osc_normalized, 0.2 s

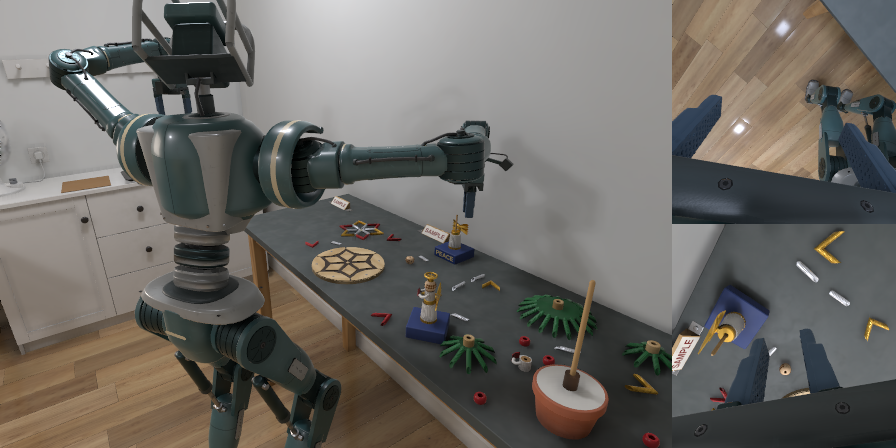R 439 -495 183, 1 0 -100, -94 -33 0, 30. L 338 441 412, 0 0 -100, 0 -100 0, 110. Base. Camera -682 -694 594, 82 44 -37, 46 -89 -3

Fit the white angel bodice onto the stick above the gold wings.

[0.000, 0.000, 0.000, 0.000, 0.000, 0.000, 0.45, 0.000, 0.000, 0.000, 0.000, 0.000, 0.000, -1.00, 0.019, -0.018, -0.052]
